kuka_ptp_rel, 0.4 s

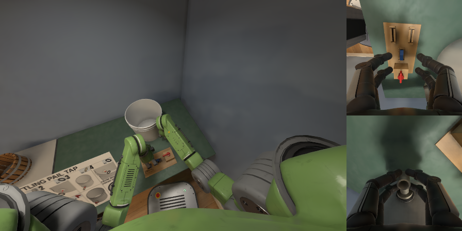R joints -28 -15 51 63 140 105 29, 490 -16 64, 25 0 -97, -80 56 -21, 5, tips 18 -11 145, 18 10 145, -18 15 145, -18 -15 145. L joints -20 -46 54 103 136 133 -11, 315 90 116, 5 -11 -99, 96 29 2, 53, tips 18 34 147, 18 -34 147, -18 -35 147, -18 34 147. Torso joints 724. Base. Camera 104 -11 821, 57 -9 -81, -15 -99 0

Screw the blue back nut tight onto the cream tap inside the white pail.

R: GRIP(0.0)
L: PTP_REL {A1 -1.67, A2 1.83, A3 -3.51, A4 -1.44, A5 2.15, A6 -3.57, A7 2.50}
L: GRIP(52.7)
